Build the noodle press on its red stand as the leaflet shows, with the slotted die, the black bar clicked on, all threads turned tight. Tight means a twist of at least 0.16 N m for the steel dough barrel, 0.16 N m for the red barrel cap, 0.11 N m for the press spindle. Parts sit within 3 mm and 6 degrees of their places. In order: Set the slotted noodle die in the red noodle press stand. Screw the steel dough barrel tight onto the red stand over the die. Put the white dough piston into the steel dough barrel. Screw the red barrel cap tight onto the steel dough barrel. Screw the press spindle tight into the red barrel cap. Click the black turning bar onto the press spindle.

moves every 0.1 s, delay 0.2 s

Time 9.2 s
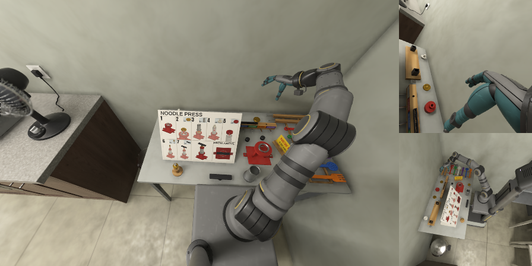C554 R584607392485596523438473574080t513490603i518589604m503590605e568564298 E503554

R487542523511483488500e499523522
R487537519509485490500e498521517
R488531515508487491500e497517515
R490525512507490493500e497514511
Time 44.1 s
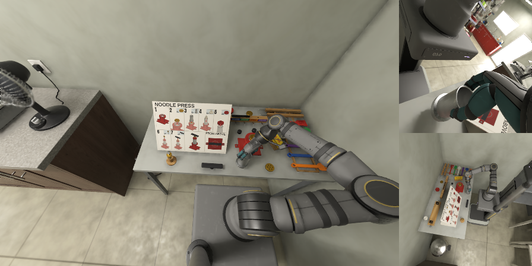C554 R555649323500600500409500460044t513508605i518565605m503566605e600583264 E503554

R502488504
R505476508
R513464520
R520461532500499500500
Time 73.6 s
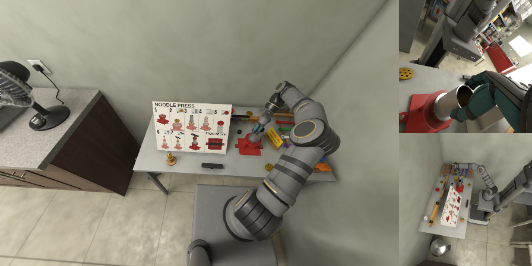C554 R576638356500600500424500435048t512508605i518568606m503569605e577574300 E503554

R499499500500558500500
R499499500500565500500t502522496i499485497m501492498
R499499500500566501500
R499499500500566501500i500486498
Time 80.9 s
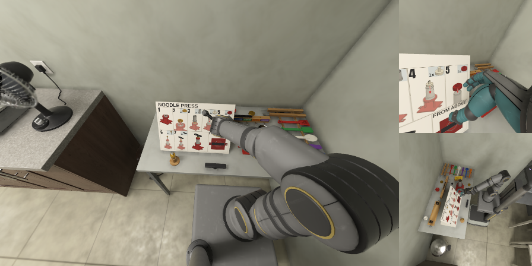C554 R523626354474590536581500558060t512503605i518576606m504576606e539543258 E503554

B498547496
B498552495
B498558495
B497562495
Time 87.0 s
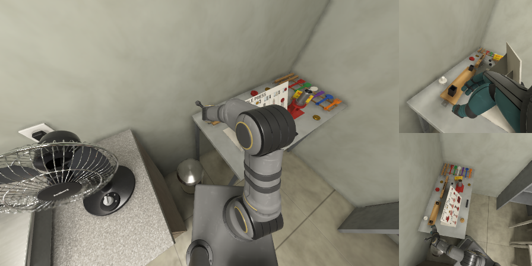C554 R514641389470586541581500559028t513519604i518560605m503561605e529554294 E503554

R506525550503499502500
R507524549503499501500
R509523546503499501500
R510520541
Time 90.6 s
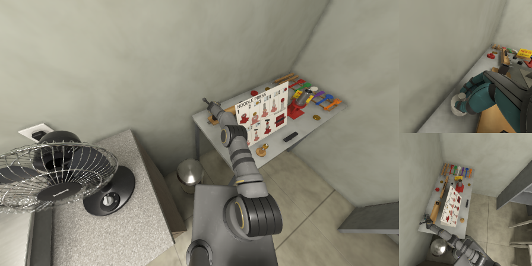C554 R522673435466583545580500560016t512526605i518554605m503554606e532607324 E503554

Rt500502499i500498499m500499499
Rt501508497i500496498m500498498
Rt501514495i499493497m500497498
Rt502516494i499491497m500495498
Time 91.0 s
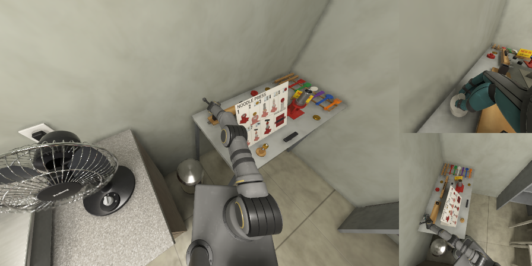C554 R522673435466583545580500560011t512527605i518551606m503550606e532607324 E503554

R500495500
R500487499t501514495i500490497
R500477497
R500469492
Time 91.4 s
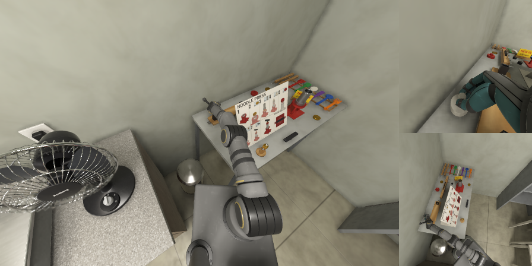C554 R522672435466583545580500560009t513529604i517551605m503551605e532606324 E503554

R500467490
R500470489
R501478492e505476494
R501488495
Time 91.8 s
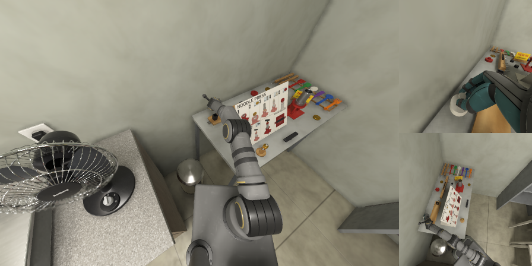C554 R521662432466583545580500560009t512529604i518551605m503551605e532592322 E503554

hold
hold
hold
R496495491
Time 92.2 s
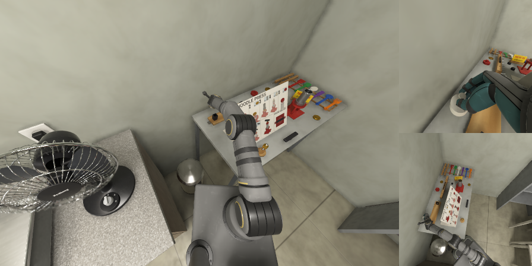C554 R521658431466583545580500560009t512529604i518551605m503551605e534589322 E503554

R492490481
R488484470
R488481464499500500500
R489480460
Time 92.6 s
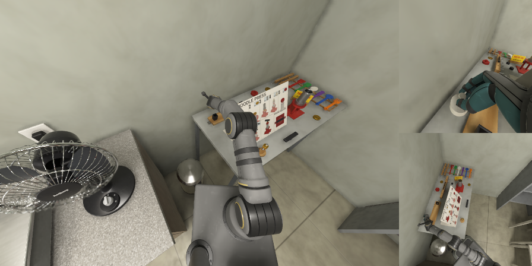C554 R519655425466583545580500560009t512529604i518551605m503551605e531581318 E503554

R490480458499501500500
R492479455
R494477453499501500500e499463466
R497476449499502500500e504464463
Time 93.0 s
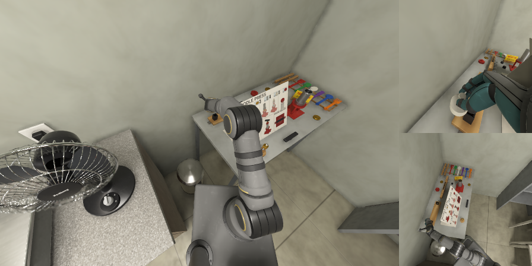C554 R515647410467583545580500560009t512529604i518551605m503551605e527566308 E503554

R500476447
R502476446499503499500
R504475446
R505475446499503500500
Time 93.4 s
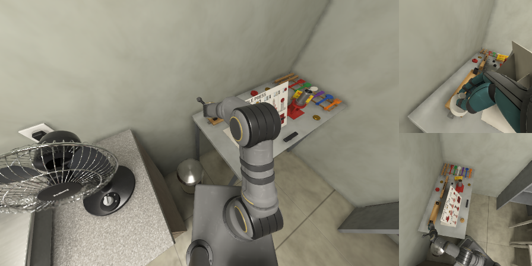C554 R515638390468583546582500558009t512529604i518551605m503551605e529553293 E503554

R508475447499503500500
R514476450498504499500
R521476455498504499500
R529478464498504499500t502513496i499489496m501494498
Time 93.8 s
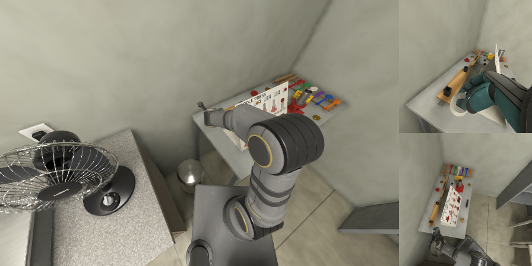C554 R518629371470583547584500554009t512529604i518551605m503551605e534545274 E503554

R536480473498504499500
R541483482498504499500
R543485488498504499500
R538489493499504499500
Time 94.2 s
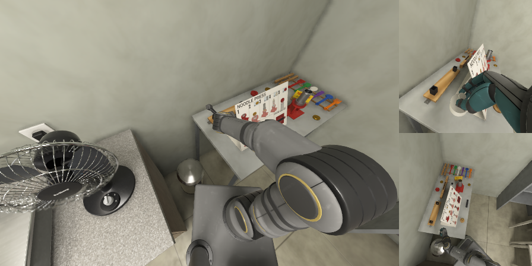C554 R530622360473584546587500550009t513528604i518550605m504550605e540543258 E503554

R530492496499503499500
R518495498
hold
hold
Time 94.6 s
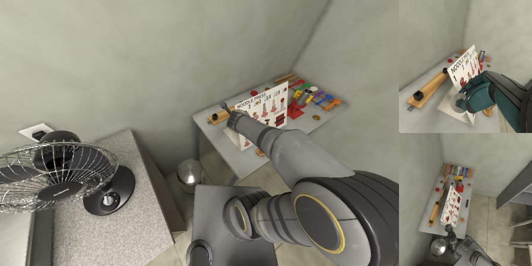C554 R542618357476585546589500546009t513528604i518550605m504550605e542543253 E503554

R500500501
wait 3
R501500501
R501501502
hold
hold
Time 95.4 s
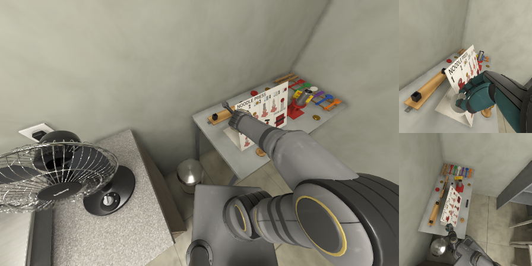C554 R542618357476585546589500546009t513528604i518550605m504550605e542543253 E503554

hold
B500499501
B499496508
B497489521
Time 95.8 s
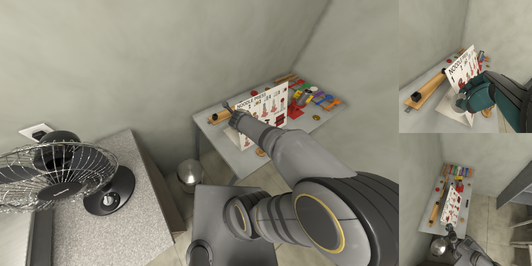C554 R542618358476585546589500546009t513528604i518550605m504550605e542543253 E503554

B494480535
B492472548
B491466559
B491462568
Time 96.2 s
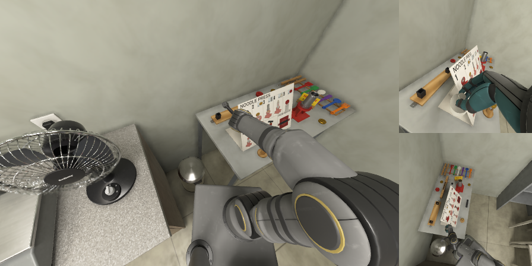C554 R542618358476585546589500546009t513528604i518550605m504550605e542543253 E503554

B490460572
B490459573
B490460570
B491464565
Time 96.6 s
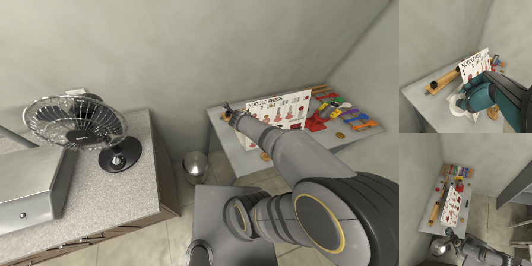C554 R542618358476585546589500546009t513528604i518550605m504550605e542543253 E503554

B492469556
B494475545
Rt503514495 B495483531
B497491516
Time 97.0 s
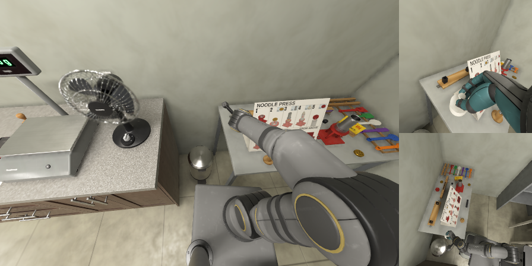C554 R542618358476585546589500546009t513528604i518550605m504550605e541543254 E503554

B499496505
B501494500
R500500501 B501488500
B500481501
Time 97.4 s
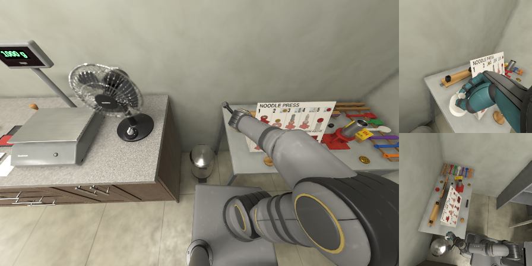C554 R542618358476585546589500546009t513528604i518550605m504550605e542543253 E503554

B500475502
B500469502
B501464503
B501458503
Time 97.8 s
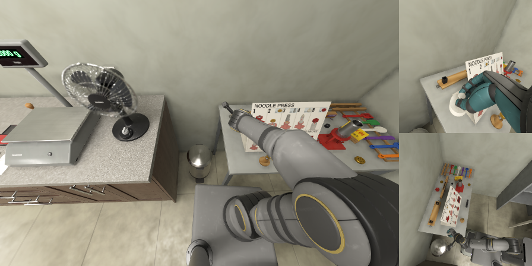C554 R542618358476585546589500546009t513528604i518550605m504550605e542543253 E503554

B501453504
B501448504
B501444505
B501440505
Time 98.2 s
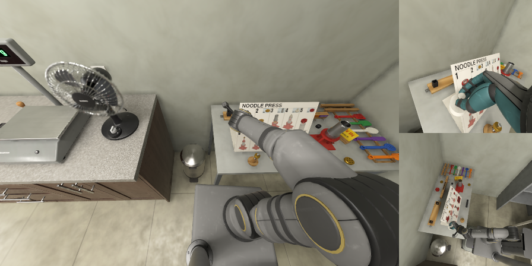C554 R542618358476585546589500546009t513528604i518550605m504550605e542543253 E503554

B501437505
B501434505
B501431505
B501429506
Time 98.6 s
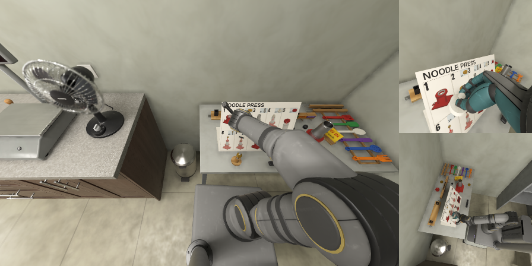C554 R542618358476585546589500546009t513528604i518550605m504550605e542543253 E503554

B502428506
B502427506
B501427506
B501427506
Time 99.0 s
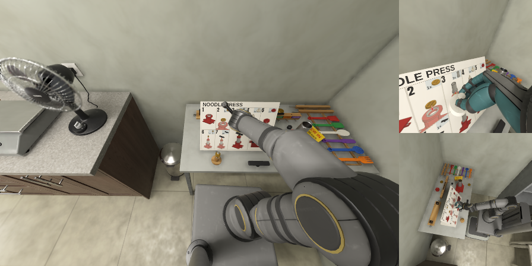C554 R542618358476585546589500546009t513528604i518550605m504550605e542543253 E503554

B501427506
B502428505
B502430505
Rt501514495 B501433505
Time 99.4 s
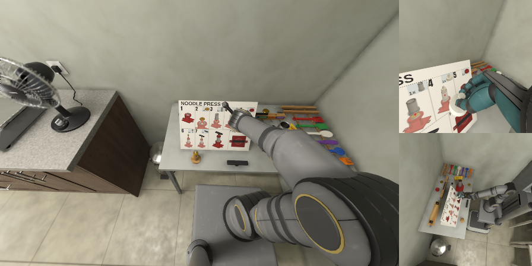C554 R542618358476585546589500546009t513528604i518550605m504550605e542543253 E503554

B501436506
B501439505
B501442505
B501446504
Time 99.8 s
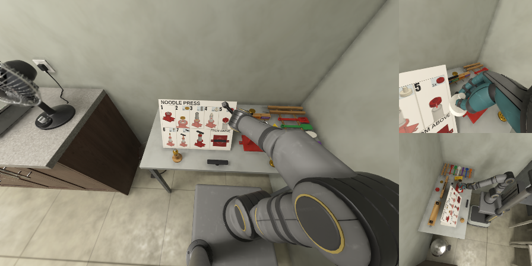C554 R542618358476585546589500546009t513528604i518550605m504550605e541543253 E503554

B501451504
B501456503
B501462503
B500467503
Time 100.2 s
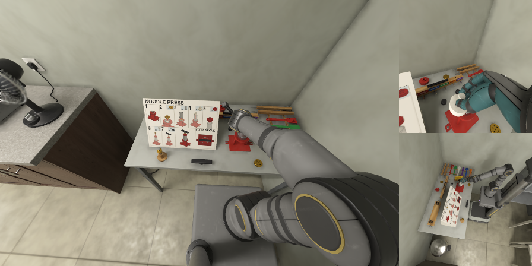C554 R542618358476585546589500546009t513528604i518550605m504550605e541543253 E503554

B500473502
B500479502
B500485501
B500491501
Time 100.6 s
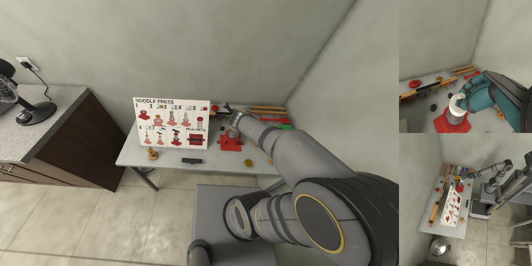C554 R542618358476585546589500546009t513528604i518550605m504550605e541543253 E503554

hold
hold
R501505507
R504509513499500500500
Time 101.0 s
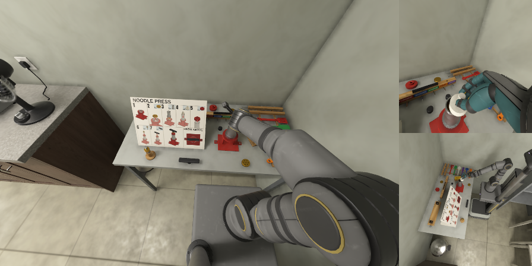C554 R542618358476585546589500546009t513528604i518550605m504550605e542543253 E503554

R505513515
R505513513
R503513508
R501513504
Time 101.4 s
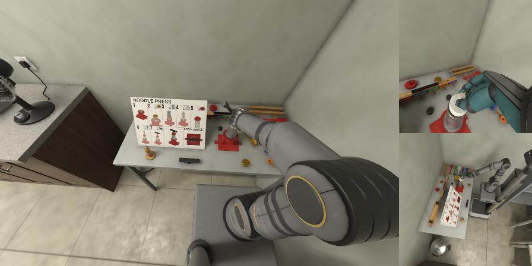C554 R543623362476586545589500546009t513528604i518550605m504550605e540543260 E503554

R500513501
R500513500
R501513500
R500514501499500500500
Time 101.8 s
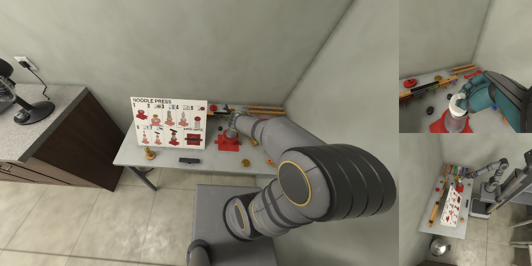C554 R543627363476586546589500546008t513529604i519551605m504550605e539543264 E503554

R498512501t500511497i498488496m500494497
hold
Rt499511496i499491496m500494497
hold
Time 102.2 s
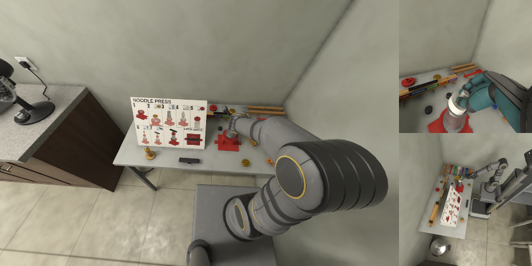C554 R544629363476586546589500546006t516532603i518551606m503552605e539543266 E503554

hold
R498503502
R499500502t498508498i498488497
R499497501500500500500
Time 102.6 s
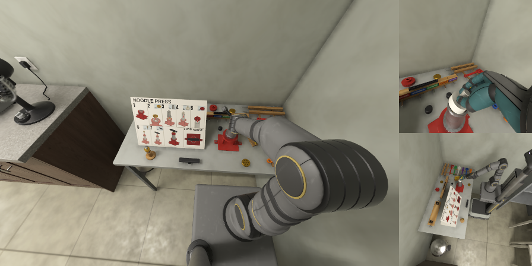C554 R544629363476586546589500546006t516534602i519552605m503552605e539543266 E503554

R499496501
R499497500t499510496i499490496m501493498
hold
Rt500510496i500493497m501495498
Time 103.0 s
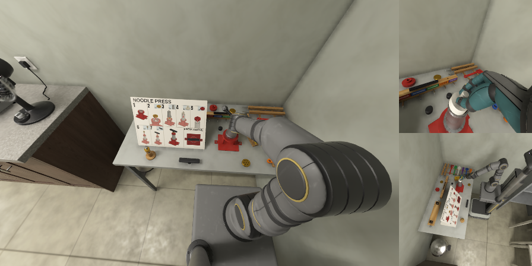C554 R544628363476586546589500546007t514531604i517550606m503552605e539543264 E503554

Rt500508497i500495498m501496498
hold
hold
R501499501498500497500t501508497
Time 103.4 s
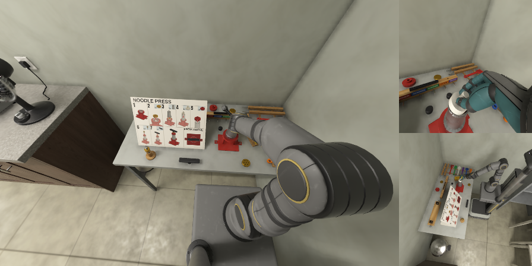C554 R544628362476586546589500546008t514531604i518551605m503552605e539543264 E503554

R501498501496500494500
R500498502495500493500
R500499501495500492500
R500500502495500492500
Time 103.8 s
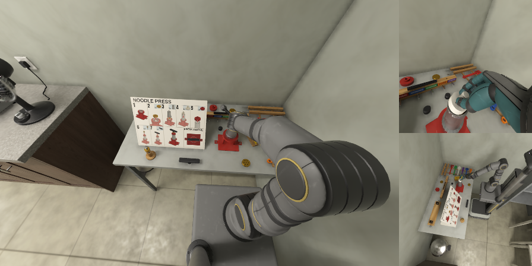C554 R544628363481589542589497546008t515531604i518551605m503552605e539543265 E503554

R499500502494500492500
R498500502494500493500
R498501502494500492500
R498501502495500492500
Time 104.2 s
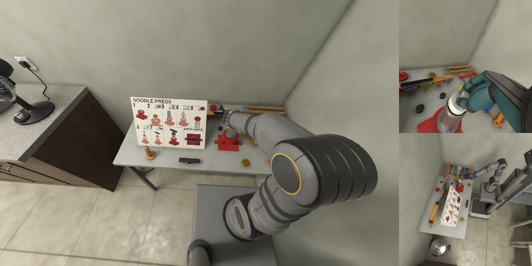C554 R543628363491593536588491547008t515531604i518551605m503552605e538544268 E503554

R498502502495500493500
R499501501497500496500
R500501500498500498500
hold
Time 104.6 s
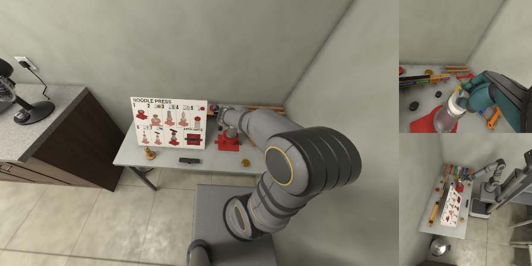C554 R543628363499595530587486547007t515531603i518551605m503552605e537544271 E503554

hold
R500502501
R500505501
R500506501t501509497m500495499
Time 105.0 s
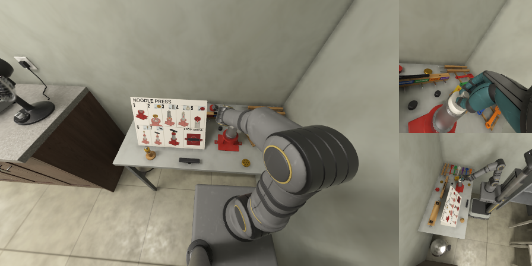C554 R543629363499595530587486547007t515531603i518551605m503552605e537544271 E503554

R500507501t501510497i499493498
R499508501t501510497i499491498m500493498
R500507501t501509497i499493498
Rt501507497i500494498m501495498
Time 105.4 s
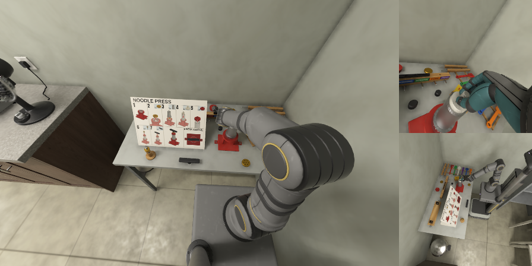C554 R543631363499595530587486547007t516532603i518551605m503552606e536544273 E503554

R500502500
Rt500508497
hold
R500500501t500509497
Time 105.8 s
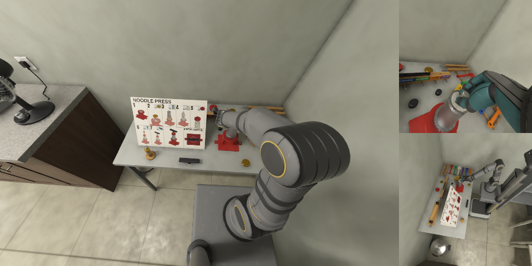C554 R543632363499595530587486547007t516531603i518550605m503552605e536545274 E503554

Rt500508498i499496499m500496499
Rt500503500i500499500m500499500
R500499500t500499500i500501500m500501500
Rt500498500i500501500m500501500
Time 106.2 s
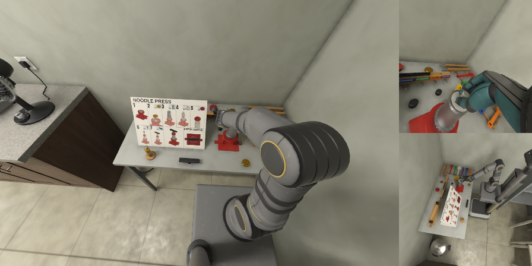C554 R543632363499595530587486547007t516531604i518551605m503552606e536545274 E503554

Rt500498499i500502499m500502499
Rt500498500i500502500m500502500
R501500501t500494500i500506500m500505500
Rt498488501i500511500m500510500
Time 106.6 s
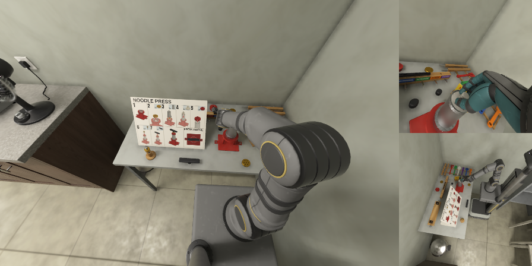C554 R543632363499595530587486547012t516529604i518553605m503554605e536545273 E503554

Rt498482501i500515500m501514500
Rt498480501i500517500m501517500
Rt498473500i499518500m500518500
Rt497466498i499517500m500516500
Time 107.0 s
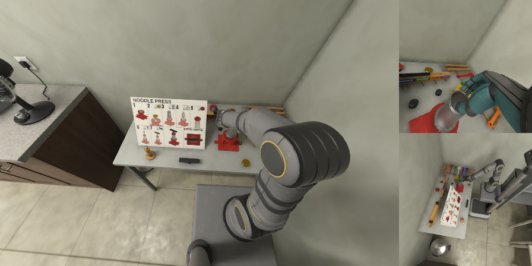C554 R543632363499595530587486547036t515519604i518568605m503568606e536545274 E503554

Rt497464495
Rt497463492
Rt496463491
Rt496463490
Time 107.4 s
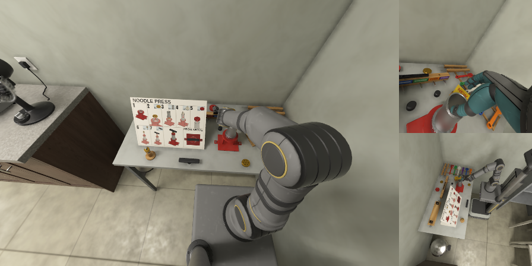C554 R544631364499595530587486547060t515512606i518585605m503584606e536545273 E503554

Rt496461488
Rt496460487
Rt496458485
Rt496464486
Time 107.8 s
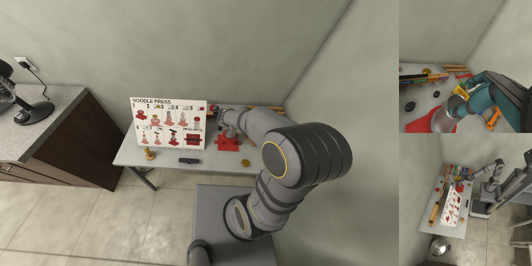C554 R544631364499595530587486547066t515506607i517585605m503584606e535545273 E503554

R500498500t500506503
R502488500t501518508
R501479501500499500500t501518508
R498475507498492501500
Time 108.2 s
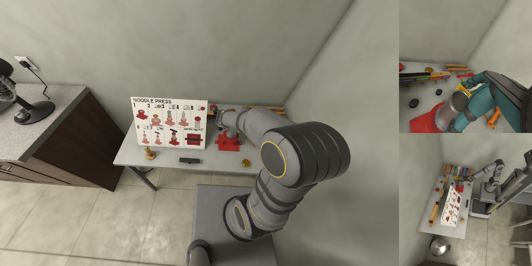C554 R543631363499595530587486547080t512483601i517585605m503584606e536544273 E503554

R495477514495484502500t500505502
R491486522491473504500
R488494528489465505500
R487499532488461505500
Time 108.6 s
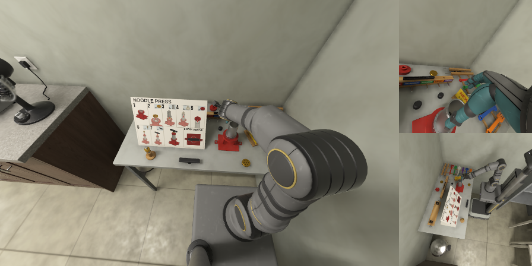C554 R541623367492597523577491563079t513493604i517585605m503584606e538544270 E503554

R487501534490460504500
R485507535491459503500
R484513537493457502500
R484523538496457500500
